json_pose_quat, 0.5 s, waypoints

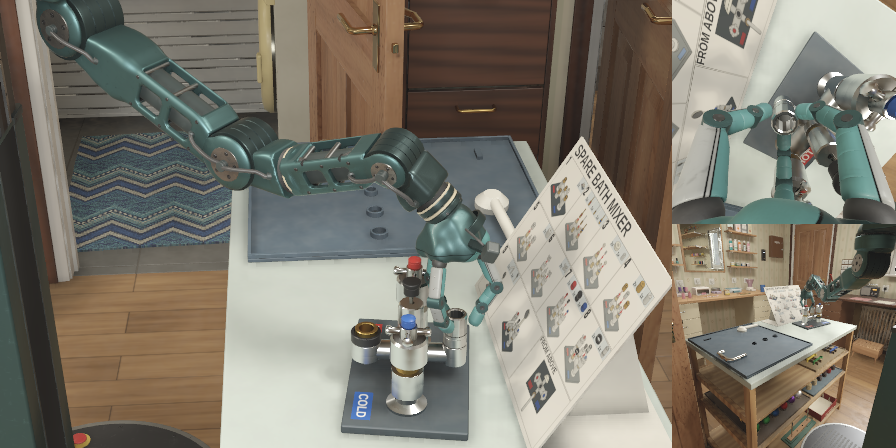R 634 -367 109, 7 -20 -98, -100 4 -8, 33, tips 0 -25 152, 21 12 151, -22 13 151. Base. Camera 467 -1632 956, 0 88 -48, 100 -1 -1
{"arm": {"position": [0.634, -0.367, 0.109], "rotation": [0.044, 0.687, -0.719, 0.095], "gripper": 0.033, "thumb": [0.000, -0.025, 0.152], "index": [0.021, 0.012, 0.151], "middle": [-0.022, 0.013, 0.151]}, "base": [0.000, 0.000, 0.000]}

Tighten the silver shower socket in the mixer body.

{"arm": {"position": [0.634, -0.368, 0.109], "rotation": [0.068, 0.865, -0.490, 0.082], "gripper": 0.032, "thumb": [0.000, -0.026, 0.152], "index": [0.021, 0.012, 0.150], "middle": [-0.021, 0.013, 0.152]}, "base": [0.000, 0.000, -0.001]}
